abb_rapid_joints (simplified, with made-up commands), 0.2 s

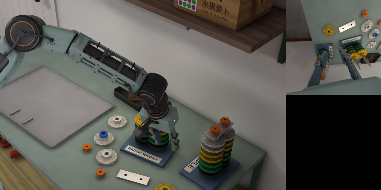R joints 12 41 -40 86 51 59 95, 553 -323 236, 33 8 -94, -26 96 -1, 45. Torso joints 424. Base. Camera -165 -939 1116, 57 57 -59, 71 -70 0
MoveAbsJ [12.3,41.4,-40.2,86.2,51.2,58.8,94.9], v10, fine, tool0;
g_MoveTo 45.2;
Set_torso [423.5];
Set_base [0.0,0.0,0.0];

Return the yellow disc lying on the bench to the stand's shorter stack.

MoveAbsJ [14.2,45.4,-38.3,88.1,53.4,54.3,91.8], v300, fine, tool0;
Set_base [0.0,-0.1,0.0];
